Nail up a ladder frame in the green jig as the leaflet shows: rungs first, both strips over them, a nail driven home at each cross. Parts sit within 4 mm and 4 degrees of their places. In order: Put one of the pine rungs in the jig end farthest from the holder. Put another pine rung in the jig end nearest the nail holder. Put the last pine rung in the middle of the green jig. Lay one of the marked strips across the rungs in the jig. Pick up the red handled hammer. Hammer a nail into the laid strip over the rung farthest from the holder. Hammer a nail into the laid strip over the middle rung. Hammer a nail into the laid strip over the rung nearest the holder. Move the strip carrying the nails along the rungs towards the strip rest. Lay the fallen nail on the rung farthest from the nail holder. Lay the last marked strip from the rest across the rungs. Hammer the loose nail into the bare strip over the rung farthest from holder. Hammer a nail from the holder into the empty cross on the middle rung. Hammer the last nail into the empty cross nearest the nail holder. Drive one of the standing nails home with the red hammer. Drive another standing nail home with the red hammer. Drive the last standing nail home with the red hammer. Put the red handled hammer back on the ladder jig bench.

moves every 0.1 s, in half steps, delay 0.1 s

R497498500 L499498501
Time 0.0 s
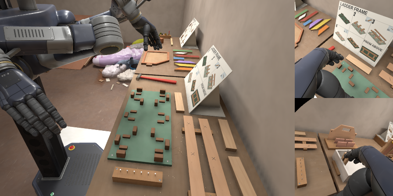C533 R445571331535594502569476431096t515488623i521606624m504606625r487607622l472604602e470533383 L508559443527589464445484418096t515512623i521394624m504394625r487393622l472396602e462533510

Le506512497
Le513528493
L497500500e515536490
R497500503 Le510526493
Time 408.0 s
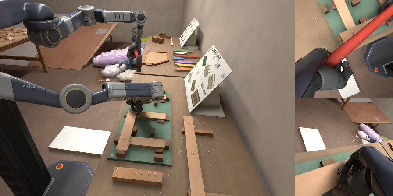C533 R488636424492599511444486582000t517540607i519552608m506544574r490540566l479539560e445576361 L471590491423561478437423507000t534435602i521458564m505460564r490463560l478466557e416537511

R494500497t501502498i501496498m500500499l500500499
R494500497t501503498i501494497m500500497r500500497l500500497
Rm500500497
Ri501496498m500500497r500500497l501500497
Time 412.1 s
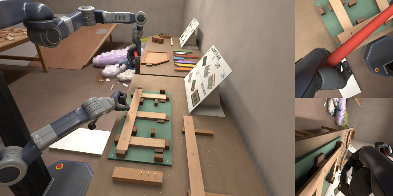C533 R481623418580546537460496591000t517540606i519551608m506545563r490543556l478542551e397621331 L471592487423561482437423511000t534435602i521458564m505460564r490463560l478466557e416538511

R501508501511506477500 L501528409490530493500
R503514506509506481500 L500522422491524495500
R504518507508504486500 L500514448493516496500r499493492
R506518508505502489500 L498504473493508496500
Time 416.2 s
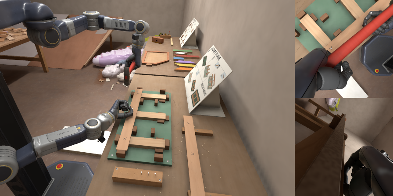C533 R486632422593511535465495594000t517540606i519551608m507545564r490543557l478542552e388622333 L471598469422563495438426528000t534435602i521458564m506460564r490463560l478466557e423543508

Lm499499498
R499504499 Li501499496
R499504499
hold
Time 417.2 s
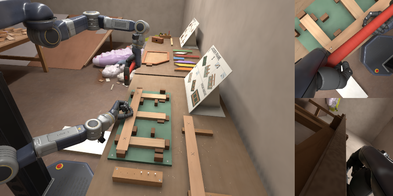C533 R486633422593511535465495594000t517540606i519551608m507545564r490543557l478542552e388622333 L471599469422563495439426528000t534435602i521458564m505460564r490463560l478466557e423543508

L511506445496488507500e532506484
L517510425496484510500e541508478
L521510412497480511500e546512472
L522510408497480511500m501499498e553514465
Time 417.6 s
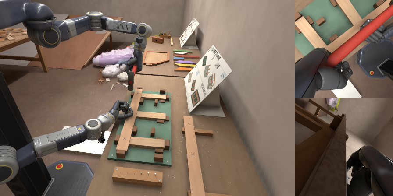C533 R486633422593511535465495594000t517540606i519551608m507545564r490543557l478542552e388622333 L473600458420559489441423523000t534435602i520458564m505460564r490463560l478466557e429544505

L519510408497480511500
L519512408496480510500
L521512409496480510500
L519514410496480510500e546518455
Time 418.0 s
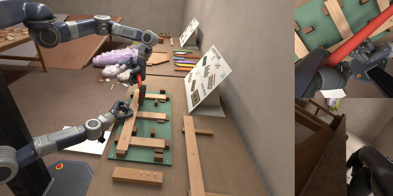C533 R486633422593511535465495594000t517540606i519551608m507545564r490543557l478542552e388622333 L478603437417550477446417513000t534435602i520458564m506460564r490463560l478466557e441548496

L516518413497480509500i500500496m500498498e537516458
L506530433497486506500m499498498e522526471
L495544456497492503500e510530484
L487550479e501528496
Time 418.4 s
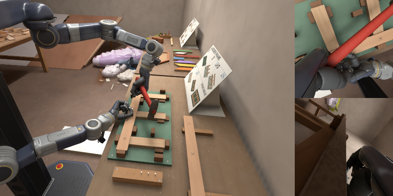C533 R486633422593511535465494594000t517540606i519551608m507545564r490543557l478542552e388622333 L481608419416543466453412506000t534435602i521458564m506460564r490463560l478466557e449552486

L486548492496498496500
L487540496496498496500
L489532497r500493493
L490524499
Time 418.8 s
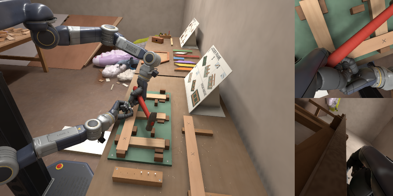C533 R486633422593511535465495594000t517540606i519551608m507545564r490543557l478542552e388623333 L478619416416542464454412505000t534435602i521458564m505460564r490463560l478466557e449558486

L493516499
L496508499
hold
Lm500499498r499493492
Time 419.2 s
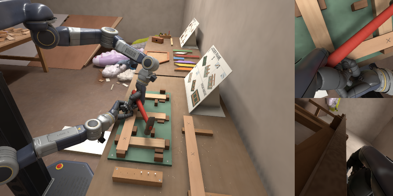C533 R486633422593511535465495594000t517540606i519551608m507545564r490543557l478542552e388623333 L477623416416542464454411505000t534435602i521458564m505460564r491463560l478466557e449560486

hold
Li501499496
L500500500
L499504501
L499504501i500499496
L499502501m501498498
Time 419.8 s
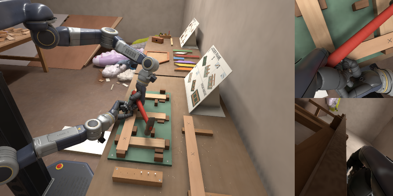C533 R486633422593511535465495594000t517540606i519551608m507545564r490543557l478542552e388623333 L477624416417542464454412505000t534435602i521458564m505460564r490463560l478466557e449561486

L499502499
L499502499
L499502499i499499496
L499502499
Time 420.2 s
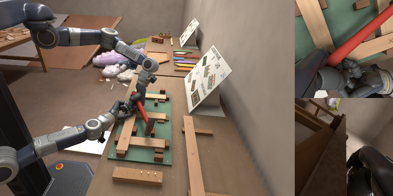C533 R486633422593511535465495594000t517540606i519551608m507545564r490543557l478542552e388623333 L477625416417542464454412505000t534435602i521458564m506460564r490463560l478466557e449561486

L497502500m499498499
hold
Li500500496
hold
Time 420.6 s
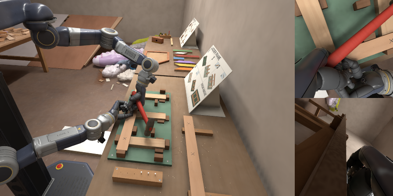C533 R486633422593511535465495594000t517540606i519551608m507545564r490543557l478542552e388623333 L477625417417543464453412504000t534435602i520458564m505460563r490463560l478466557e449561486

hold
L499504499m500498500
L500506500
L499510501
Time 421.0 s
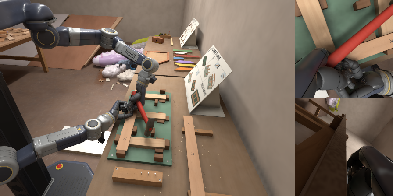C533 R486633422593511535465495594000t517540606i519551608m507545564r490543557l478542552e388623333 L477626416417543464453412504000t534435602i521458564m505461563r490463560l478466557e449561486

L496510502m500497501
L496510502m500497501r499493491
Lm500496501
R499500499 Ll500493491
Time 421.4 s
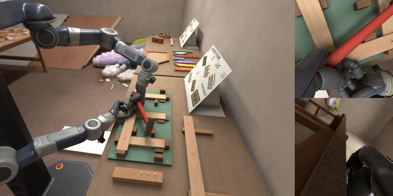C533 R486633422593511535465495594000t517540606i519551608m507545564r490543557l478542552e388623333 L477626417417544465452412504000t534435602i521458564m505462562r490463560l478466557e448562486

hold
hold
L496528502m500495502e496516499
L494542503e494522497
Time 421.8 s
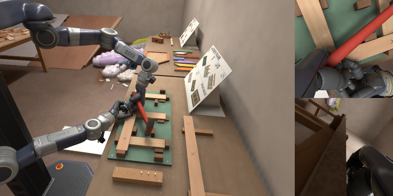C533 R486633422593511535465495594000t517540606i519551608m507545564r490543557l478542552e388623333 L477626417417544465452413504000t534435602i521458564m505462561r490463560l478466557e448562486

L494522503i500499496m500493504r500493492e497512500
L499496501m500492506
L497486497m500494503
L497490497t499497498
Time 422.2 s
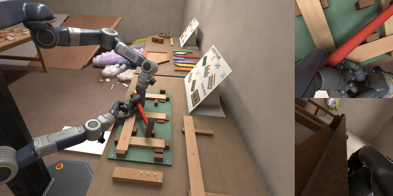C533 R486633422593511535465494594000t518540606i519551608m507545564r490543557l478542552e388623333 L477628417417543465452412504000t535436603i521458564m505458566r490463560l478466557e448562486

Lt499497498m500496502r499493492
Lt500499499m500497501
Rt500503498i500498499m500500502r500499501l500499501 Lm500498500
Rt500503499r500499502l500499502 Lm500499499l500493490
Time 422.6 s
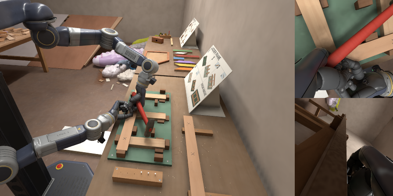C533 R486633422593512535465495594000t518540606i519551608m507545565r490542557l478542552e388623333 L477627417417542464453412504000t534435602i521458564m505455567r490463560l478466557e449562486

Rm500499502 Lm500500499
Rm500499502r500500502l501500502 Lm500500498
L499488499m500501498
L501470499
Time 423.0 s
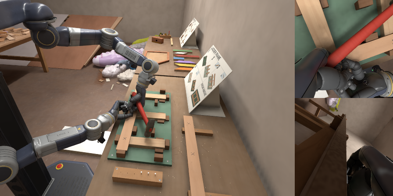C533 R486633422593512535465495594000t518540606i519552608m507543567r490542560l479541554e388623333 L477627417417542464453412504000t535435602i521458564m505456567r490463560l478466557e449562486

Rt501503498 L507448501m500501498
Rt501504498i501497498m500501499r500500499l500500499 L513430507m500501498
L513424521496500496500m500502498e495460514
Rm500501498r500500498 L502428541497502492500m500502498
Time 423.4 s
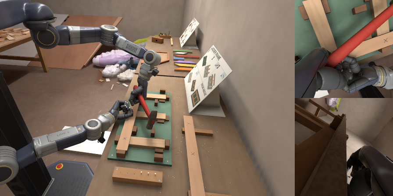C533 R486633422593512535465495594000t517540606i519552608m507544567r490542560l479541554e388623333 L480615418417542464453412505000t535435602i521458564m505458566r490463560l478466557e449557486

Rt500503499l500500499 L486442561497504489500m500502497
Ri500496498 L469462576497504486500m501501496
L461476582497504486500i500499497e432480562
L458482584497504486500
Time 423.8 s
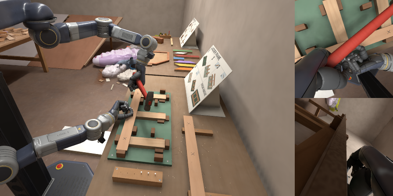C533 R486633422593512535465495594000t517540606i519552608m507545565r490542558l478541553e388623333 L476605433419549466447415505000t535435602i521458564m506460564r490463560l478466557e441550496

Rt501502499i501497498m500500501 L459482583498504484500m500500498
Rr500500501l500500501 L458482582498504484500m499499498
Rm500499502 L459482580498506484500e416490542
L461482576497506486500m499499499e423484531
